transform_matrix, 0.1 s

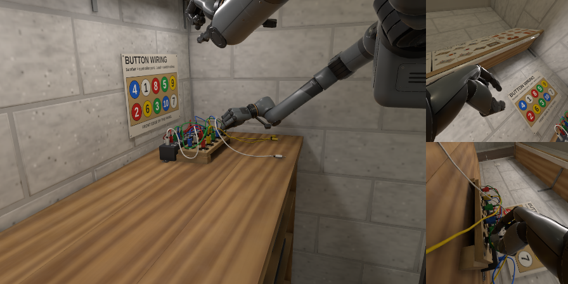R 676 -335 930, 76 18 -63, 16 88 45, 0, tips 9 37 121, 25 60 125, 6 45 63, -14 43 57. L 535 125 1294, 71 -41 -57, -49 29 -82, 12, tips 17 -27 123, 25 -66 125, 6 -43 74, -13 -40 66. Base. Camera 152 840 1226, 42 -87 -27, -90 -43 -2
right matrix: -0.633 0.160 0.758 0.676 0.438 0.881 0.180 -0.335 -0.639 0.446 -0.627 0.930; gripper: 0.000; thumb: 0.009 0.037 0.121; index: 0.025 0.060 0.125; middle: 0.006 0.045 0.063; ring: -0.014 0.043 0.057
left matrix: -0.501 -0.488 0.715 0.535 -0.866 0.288 -0.410 0.125 -0.006 -0.824 -0.567 1.294; gripper: 0.012; thumb: 0.017 -0.027 0.123; index: 0.025 -0.066 0.125; middle: 0.006 -0.043 0.074; ring: -0.013 -0.040 0.066
base: 0.000 0.000 0.000

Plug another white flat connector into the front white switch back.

right matrix: -0.607 0.142 0.782 0.676 0.438 0.881 0.180 -0.335 -0.663 0.451 -0.597 0.928; thumb: 0.019 0.055 0.116; index: 0.023 0.039 0.116; middle: 0.006 0.045 0.064; ring: -0.013 0.042 0.056
left matrix: -0.501 -0.491 0.713 0.538 -0.865 0.289 -0.409 0.125 -0.005 -0.822 -0.570 1.293; thumb: 0.016 -0.027 0.123; middle: 0.006 -0.043 0.075
